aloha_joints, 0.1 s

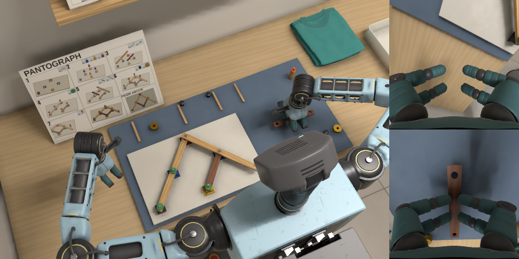R joints 91 69 -110 122 -100 74 -124, 388 -265 861, 0 0 -100, 100 -3 0, 9, tips 19 -12 109, 19 14 109, -19 13 109, -19 -12 109. L joints 91 84 -91 110 -90 90 -130, 415 398 958, 0 0 -100, -91 -41 -1, 24, tips 19 20 109, 19 -20 109, -19 -20 109, -19 20 109. Torso joints 689. Base. Camera -139 309 2242, 41 -16 -90, -39 -92 -1
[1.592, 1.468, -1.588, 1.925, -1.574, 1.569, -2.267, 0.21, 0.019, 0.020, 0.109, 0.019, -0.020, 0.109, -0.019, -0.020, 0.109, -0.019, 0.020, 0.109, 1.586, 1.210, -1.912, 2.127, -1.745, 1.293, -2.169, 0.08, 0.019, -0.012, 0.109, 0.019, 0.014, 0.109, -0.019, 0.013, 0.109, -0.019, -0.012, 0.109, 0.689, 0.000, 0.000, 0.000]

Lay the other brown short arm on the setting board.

[1.592, 1.467, -1.588, 1.924, -1.574, 1.569, -2.268, 0.22, 0.019, 0.020, 0.109, 0.019, -0.020, 0.109, -0.019, -0.020, 0.109, -0.019, 0.019, 0.108, 1.621, 1.077, -1.886, 2.179, -1.710, 1.337, -1.892, 0.00, 0.019, -0.006, 0.104, 0.019, 0.004, 0.103, -0.019, 0.004, 0.103, -0.019, -0.003, 0.103, 0.689, 0.000, 0.000, 0.000]
